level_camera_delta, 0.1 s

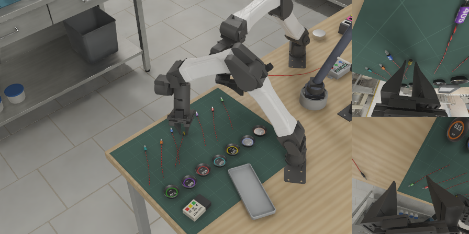R 170 1092 1274, -1 100 3, -22 2 -98, 75. L -55 1173 1133, -7 91 -41, 98 -1 -18, 22. Camera 1187, -5 69 72, 100 7 0

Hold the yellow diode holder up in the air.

R500500500 L499500500500500501496
